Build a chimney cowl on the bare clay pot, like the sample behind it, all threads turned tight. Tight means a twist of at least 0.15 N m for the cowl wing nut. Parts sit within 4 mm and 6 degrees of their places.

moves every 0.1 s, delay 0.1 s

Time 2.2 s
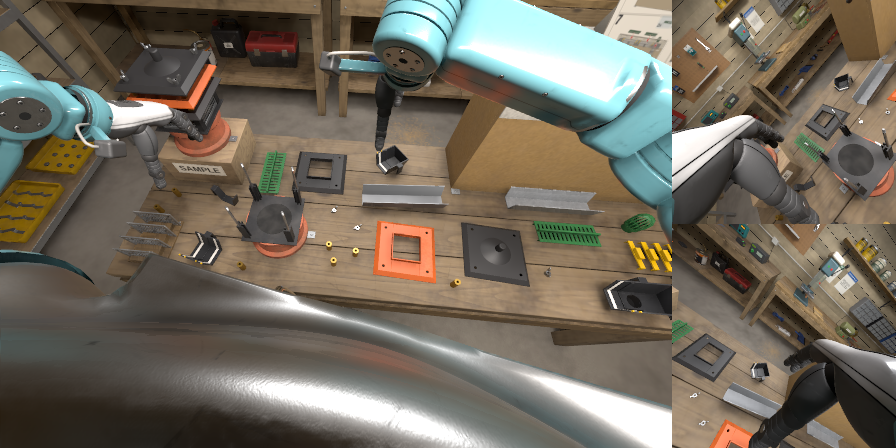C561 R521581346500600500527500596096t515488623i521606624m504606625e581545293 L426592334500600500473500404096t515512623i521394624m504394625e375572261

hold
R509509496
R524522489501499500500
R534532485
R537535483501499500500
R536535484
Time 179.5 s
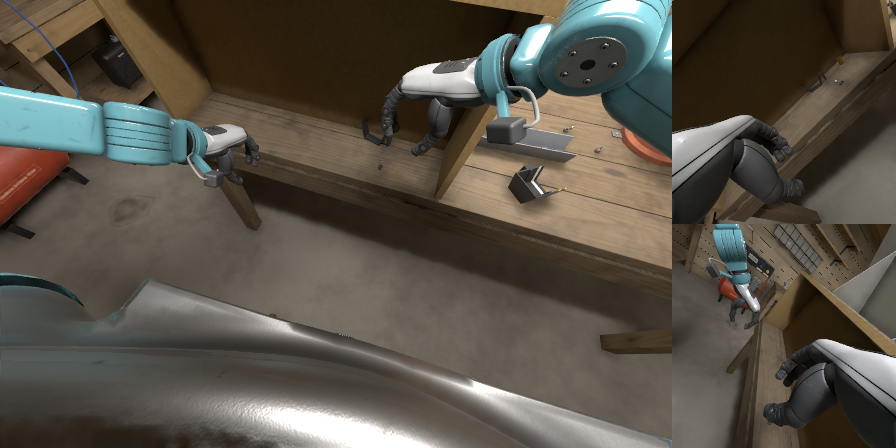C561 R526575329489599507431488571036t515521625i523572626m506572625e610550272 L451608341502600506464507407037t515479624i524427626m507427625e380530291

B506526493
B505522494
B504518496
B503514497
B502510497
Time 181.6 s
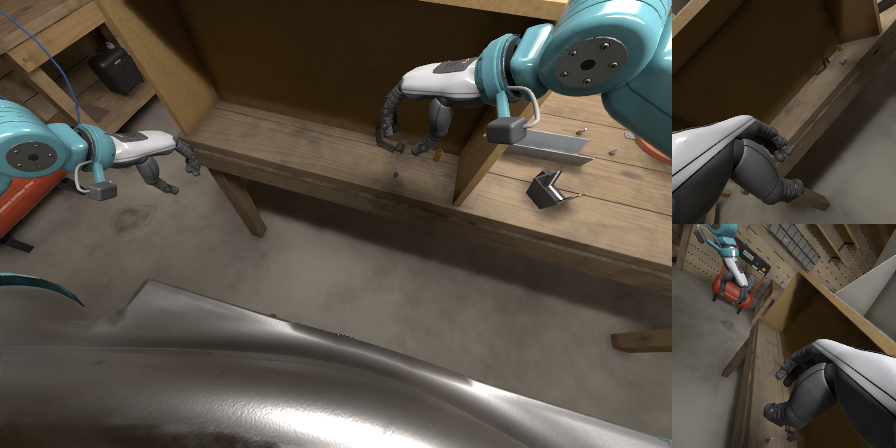C561 R526575329489599507431487571036t515521625i523572626m506572625e608550273 L420603331502600504455504411037t515479624i524427626m507427625e368557249

L495499499
hold
L500501500
B503503499
B513510495
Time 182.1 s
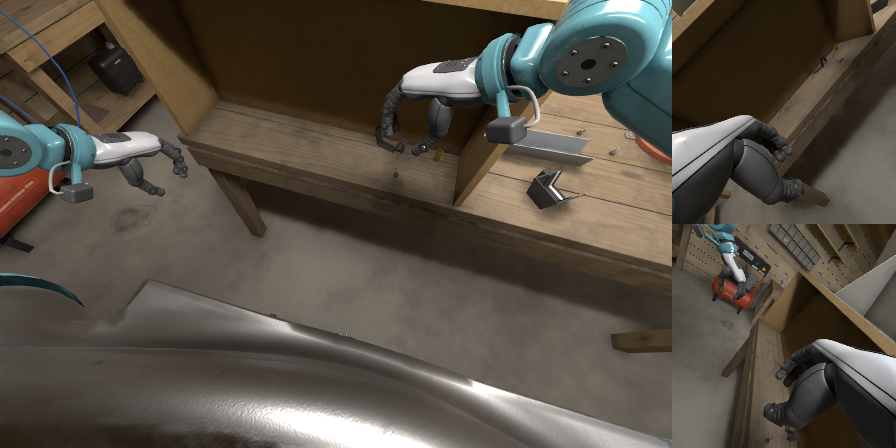C561 R526575329489599507431487571036t515521625i523572626m506572625e608550273 L417603330501600503453503412037t515479624i524427626m507427625e369559245

B525519491
B531524489
B527522490
B517513493
hold
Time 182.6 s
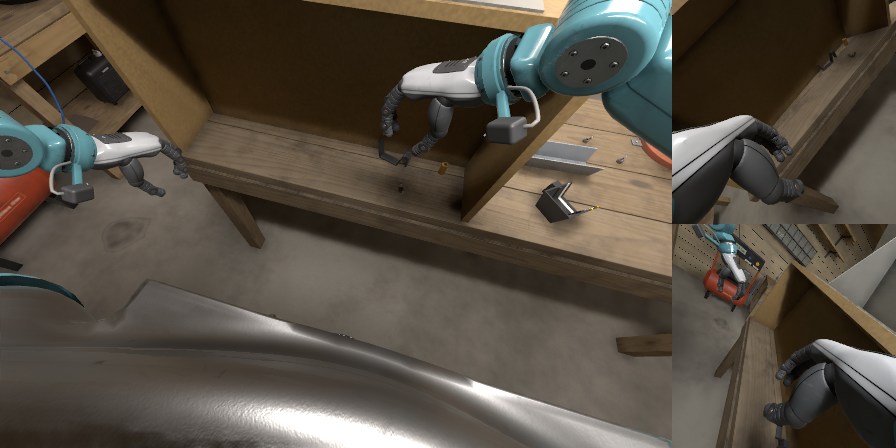C561 R526575329489599506431488571036t515521625i523572626m506572625e609550271 L417603329502600502453503412037t515479624i524427626m507427625e370559242

hold
hold
hold
hold
hold
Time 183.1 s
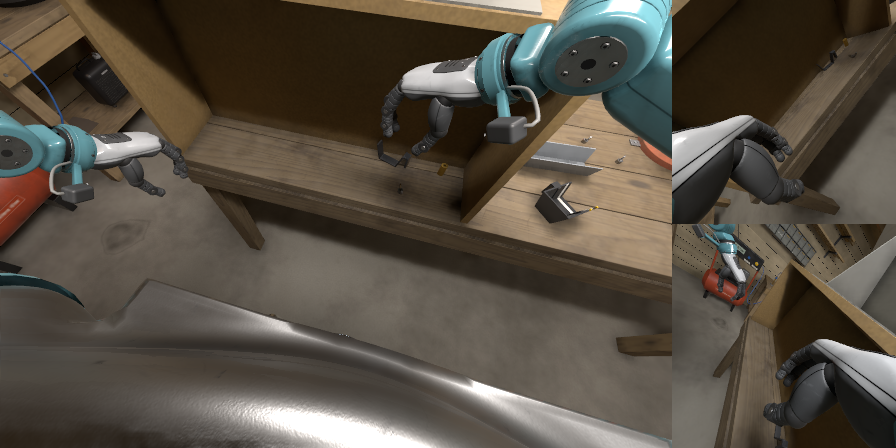C561 R526575329489599507431488571036t515521625i523572626m506572625e608550273 L417603330501600503453503412037t515479624i524427626m507427625e369559245

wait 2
R500501500 L500501500
R500506500e498514502 L500506500e504517499
R500515501e496531504 L500514500e509536499
R500523501499500500500e495542506 L500522501499500500500e512546499
R501526501e496542506 L501526501e513545499
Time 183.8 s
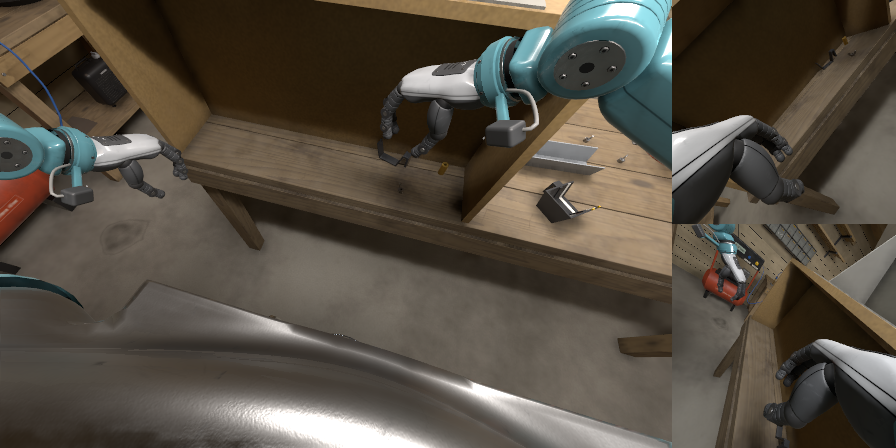C561 R526575328489599507431488571036t515521625i523572626m506572625e607553273 L417603329501600503453503412037t515479624i524427626m507427625e371563243

R500525500e496540506 L501525500e512542499
R500520500e496536507 L500520500e511537498
R499512499e496529508 L499513500501500500500e509531499
R499504499501500500500e497516505 L500504500e506520500
Re498505502
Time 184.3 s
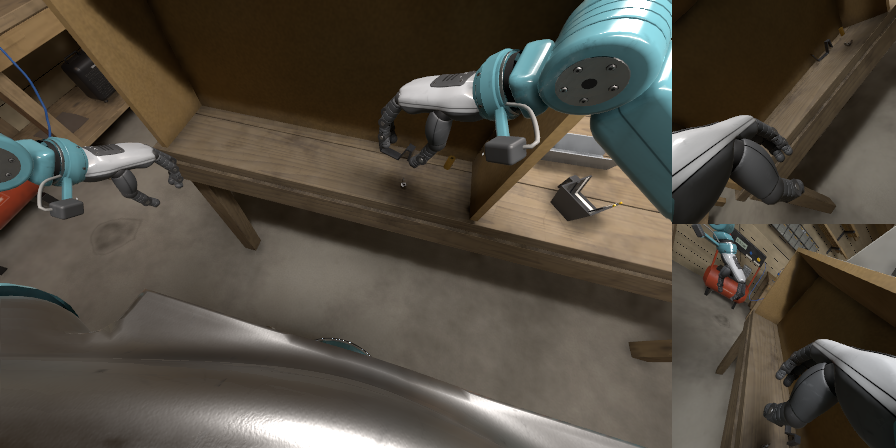C561 R525575323489599506431488571036t515521625i523572626m506572625e604562271 L416603324501600503453503412037t515479624i524427626m507427625e375573238

hold
hold
hold
R508505506500508500500
R515510512500516500500
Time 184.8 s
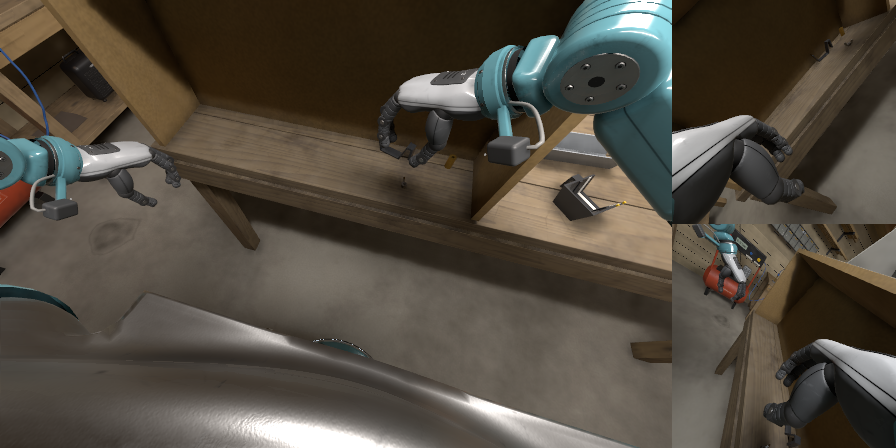C561 R524574323489599507431487571036t515521625i523572626m506572625e603562271 L416602323501600503453503412037t515479624i524427626m507427625e376574237

R518512515500519500500
R517512515501520500500
R518512514501520500500
R518512514501519500500
R518512515501519500500
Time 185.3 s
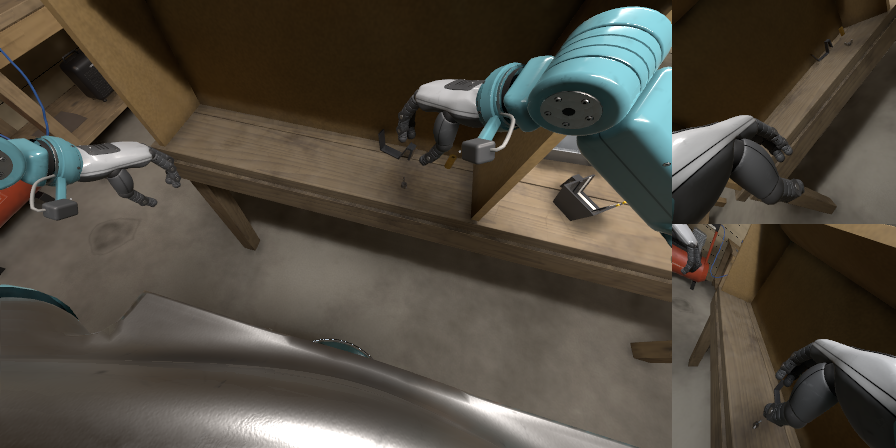C561 R533580330492599511458487590036t515521625i523572626m506572625e605565269 L416602323501600503453503412037t515479624i524427626m507427625e376574238

R518512516501520499500
R518511516501520499500
R518512515501519499500
R517512514501519500500
R517512515501519500500
